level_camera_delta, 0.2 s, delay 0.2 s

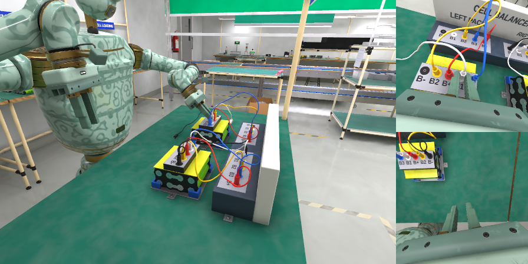R -249 178 452, 15 99 -3, -14 -1 -99, 20. L 57 306 851, 66 71 -23, -33 0 -94, 13. Base. Camera 431, 1 41 91, 100 -1 0

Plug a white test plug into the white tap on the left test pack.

R500500500500500500500 L500507500500500500488
